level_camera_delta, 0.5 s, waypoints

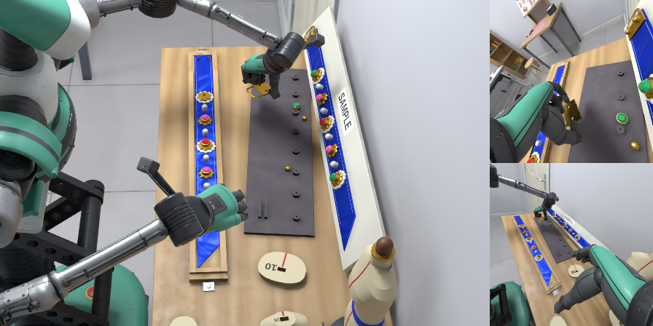R -50 1028 873, -23 91 36, 77 -6 64, 96, tips 15 -12 123, 21 106 124, 4 106 125, -13 107 122, -28 104 102. L 76 1228 1458, 1 100 0, 58 0 -82, 25, tips 16 -19 107, 16 -75 108, 7 -44 69, -10 -41 60, -22 -40 55. Base. Camera 1305, 2 71 70, 100 -2 0

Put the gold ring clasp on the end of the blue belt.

R500500500t500500500 L473491532500542500485t501489497i502512496m500499498r500500499l501500499 B500500500
